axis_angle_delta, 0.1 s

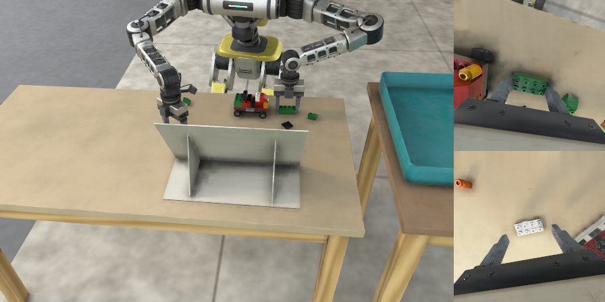R 544 -126 46, 0 0 -100, 48 88 0, 88. L 293 237 17, 0 0 -100, -17 99 0, 62. Base. Camera 1622 380 948, -73 -21 -65, -26 97 -3

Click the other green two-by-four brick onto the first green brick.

right position: 0.0 0.0 0.0
left position: 0.0 0.0 0.4; rotation: 0.18 0.04 -0.98 0.1; gripper: 5.2
